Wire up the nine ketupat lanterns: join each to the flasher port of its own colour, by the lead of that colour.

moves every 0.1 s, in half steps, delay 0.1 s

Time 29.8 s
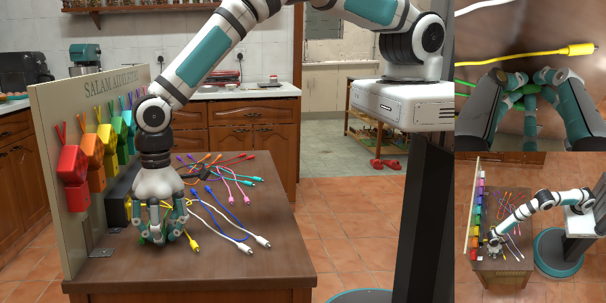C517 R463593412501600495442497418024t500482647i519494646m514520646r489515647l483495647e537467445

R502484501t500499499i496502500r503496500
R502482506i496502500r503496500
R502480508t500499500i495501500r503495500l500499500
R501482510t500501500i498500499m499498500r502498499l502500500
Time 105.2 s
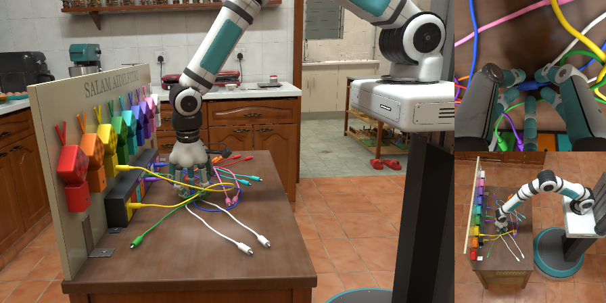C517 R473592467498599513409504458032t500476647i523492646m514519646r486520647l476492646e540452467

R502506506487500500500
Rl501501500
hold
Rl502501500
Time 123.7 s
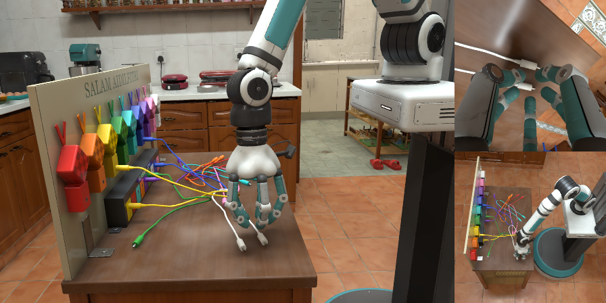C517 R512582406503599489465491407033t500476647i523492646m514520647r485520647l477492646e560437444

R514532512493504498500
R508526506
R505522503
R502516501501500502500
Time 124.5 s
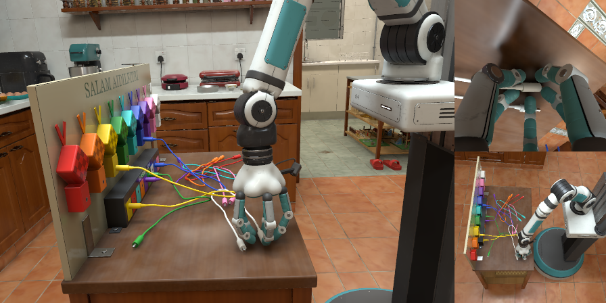C517 R515592408503599490463492408033t500476646i523492646m514520647r485520647l477492646e556442441

R502502499
hold
Rt500499500
hold
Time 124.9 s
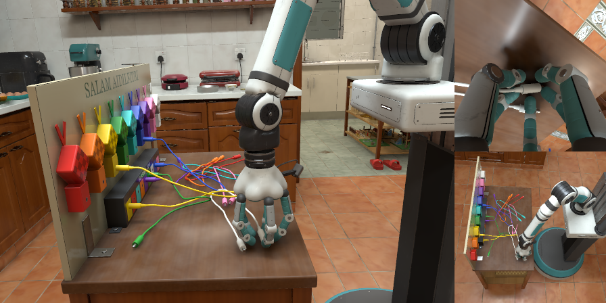C517 R515593408501600496463496407033t500476646i523492646m514520647r485520647l477493646e557442439

Rt500501500i499500500r501499500l501500500
Rt500504500i496501500r503496500l504501500
R501500504
R502500501t500504500i496502500r503496500l504501500
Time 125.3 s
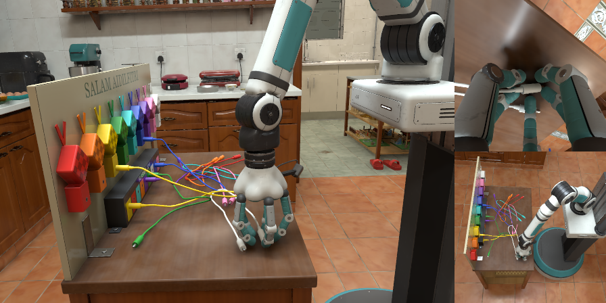C517 R515593408501600496463496407031t500477646i523492647m514520647r486519647l478493646e557442439

R503498497t500504500i495502500r503496500l504501500
R503496497t500504500r503496500l504502500
R502492499t500502500i495501500r503496500l504502500
R502486501t500498500i495502500r503495500l499500500
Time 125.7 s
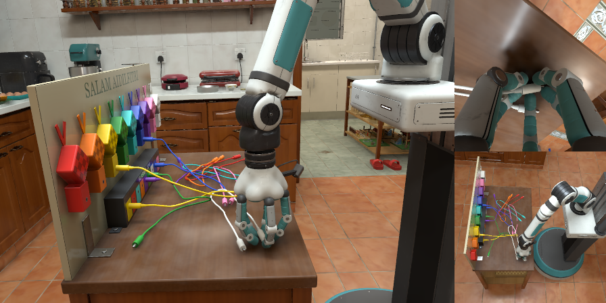C517 R515593407501600496463496407024t500482646i517494647m514520647r490514647l482494647e557442439

R501482504t500498500i495502500r503495500
R500482508i494502500r504495500
R499484511i498500499m500499500r502498499l501500500
R500484513t500504498i494502496m497495497r504495496l506501497
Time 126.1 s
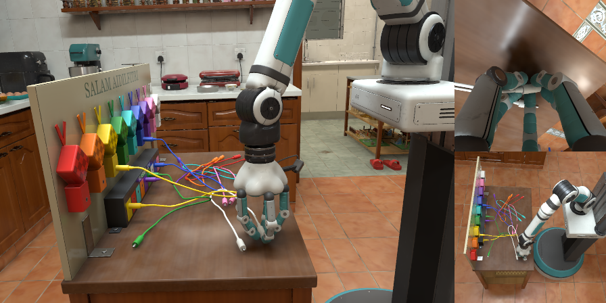C517 R515590408501600495463496407022t500480647i514496648m514520647r492510648l481494647e559440440

R498482513t500507497i490504493m494491495r507492493l511503495
R498482513t500508497i488504493m493491495r507491493l511503495
R500480513t500506497i489505493m495493496r508492493
R500476513t500503498i489506493m498497499l505501497
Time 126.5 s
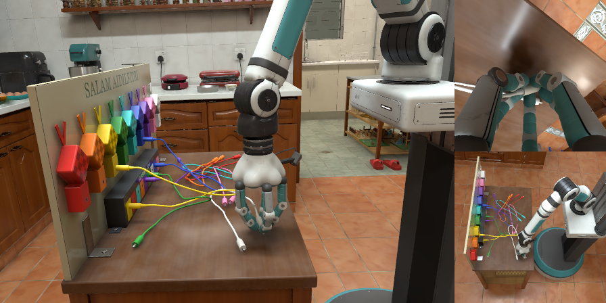C517 R514587410501600495463496407014t500485645i512495647m511514644r492508646l486496645e560438443

R499474511i490506494r507493494l503502498
R500484506
R501492502
Rr508492494
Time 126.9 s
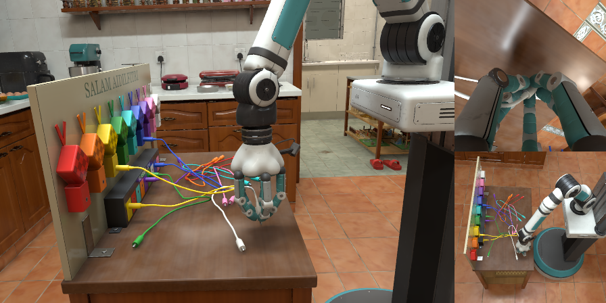C517 R514582412501600495463496407012t500486644i512495646m510513644r492509646l488496644e562435445

R502498501
hold
Rt500501500
Ri490507493l502503499
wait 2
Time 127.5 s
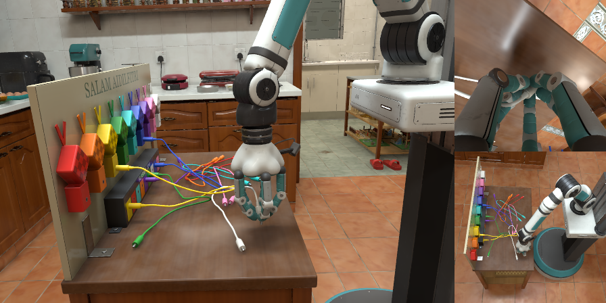C517 R514582412501600495463496407012t500486644i512495646m510513644r492509646l488496644e562435445

Rm499499500l506501497
hold
Rr509492494
Rt500502499i490504495m497497498r507492494l505502497
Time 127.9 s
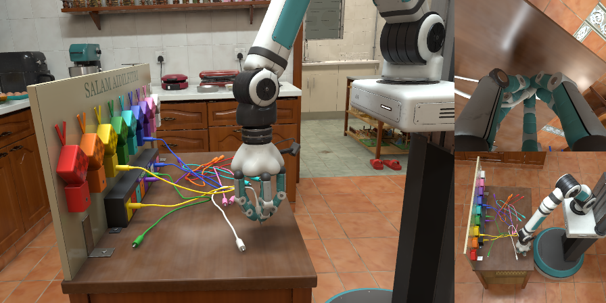C517 R514582412501600495463496407012t500486644i512496646m510513644r492509646l488496644e562435445

Ri490504494
R501494502t500506496i484506490m494492494r511487489l510504493
R501482502499502502500t500516489i471511477m487481484r519476477l523508482
R501464504496506507500t500526480i460515459m480472470r526467459l534512466
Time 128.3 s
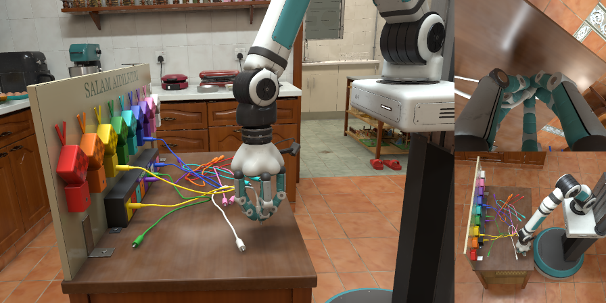C517 R514582412501600495463496407010t500487644i512495646m509512643r492508646l489496644e562435445

R500438508493514512500i459516457r526467458l532513467
R499414517489524518500i460517456l531514468
R491394532484538524500i461517457m482473472
R482386549478550525500t500518487i465515466m485477479r524472468l526511477
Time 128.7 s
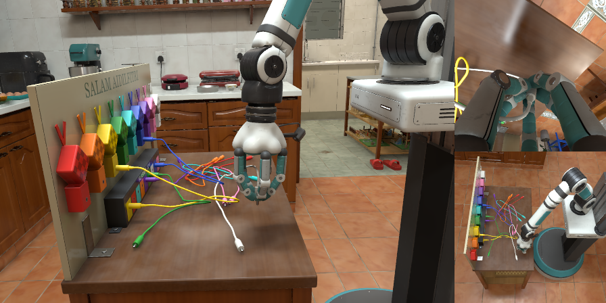C517 R513570414491599491454488412006t500490642i510494645m507511642r492507645l492496642e571426451

R468398574477560526500t500517487i466515467m486478480r523473469l525510478
R458420596477566526500t500520485i463516462m484475476r525470463l528511473
R450444611477566526500t500522482i460517456m482472472r527468457l532512468
R446464619478566523500
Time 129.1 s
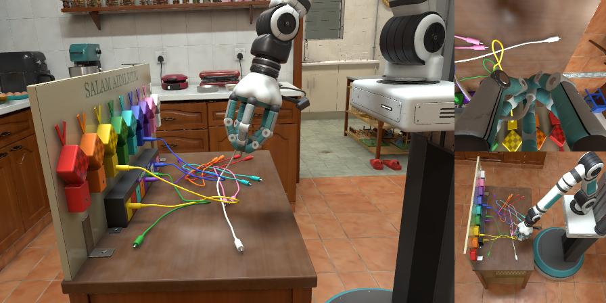C517 R506548428466593483427463443006t500490642i510494646m507511642r492507645l492496642e590415466

R444482624478564523500r527468458
R442494624480560523500l531512469
R442506626480554523500
R442516626480552523500
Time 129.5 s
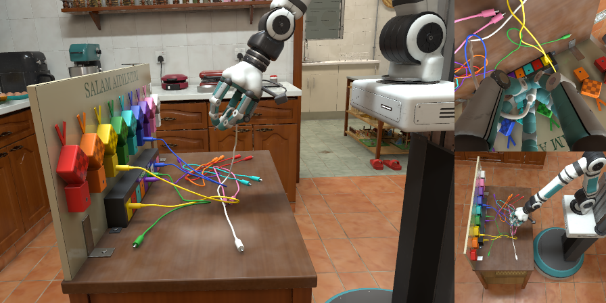C517 R493543453444582490418443489006t500490642i510494645m507511642r493507645l492496642e592413472

R442530624478548523500i461518455m483472472
R442544620478544525500
R446564604479538527500
R451580586479532527500
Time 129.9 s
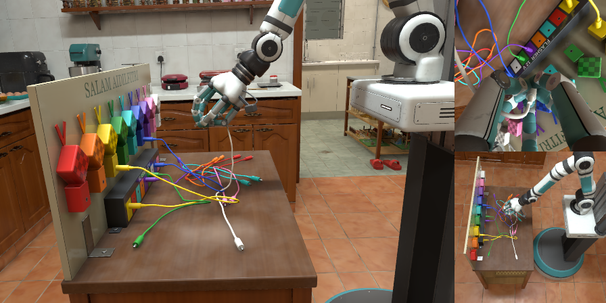C517 R480548479429570499432432527006t500490642i510494645m507511642r493507645l492496642e579418478

R459592565481524527500
R464596547483516526500t500523481i460515458m481472470r526467458l532512467
R467596529483510526500
R464592519483506526500
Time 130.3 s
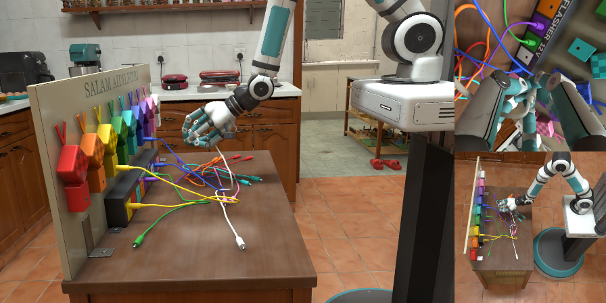C517 R469566494417556504453426549006t500490642i510494645m507511642r493507645l492496642e554435486

R450584513485502526500
R437570507489500524500
R439548504494500521500
R450530501498498513500
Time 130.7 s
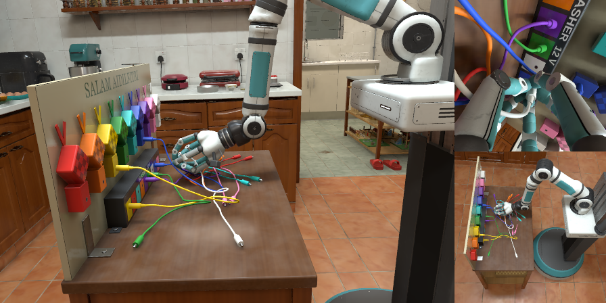C517 R458582497408539502469425559006t500490642i510494645m507511642r492507645l492496642e537458492

R466516498500498508500
R481508500t500522483i462515462m482474473r525469462l531511470
R492502500t500517488i467513471m485478481r522473471l525509478
Rt500515490i469513474m487480483r521475474l523509481
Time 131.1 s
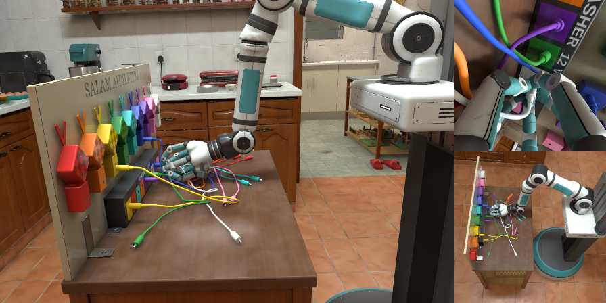C517 R450587498406533501474424559006t500490642i510494645m507511642r492507645l492496642e533467493

hold
R500500500t500516489i469513473
R500500500501500502500
R496498499501500504500
